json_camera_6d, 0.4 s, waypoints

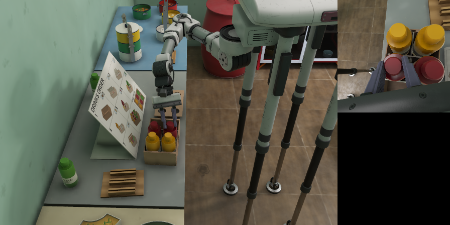R 5 49 1376, 14 98 10, -98 16 -15, 31. Base. Camera 1065, -3 -76 -65
{"arm": {"position": [0.005, 0.049, 1.376], "rotation": [0.161, 0.076, -0.984, -0.976, 0.157, -0.147], "gripper": 0.031}, "base": [0.000, 0.000, 0.000]}

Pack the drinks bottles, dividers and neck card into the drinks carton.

{"arm": {"position": [0.004, 0.050, 1.377], "rotation": [0.162, 0.084, -0.983, -0.976, 0.158, -0.147], "gripper": 0.047}, "base": [0.000, 0.000, 0.000]}
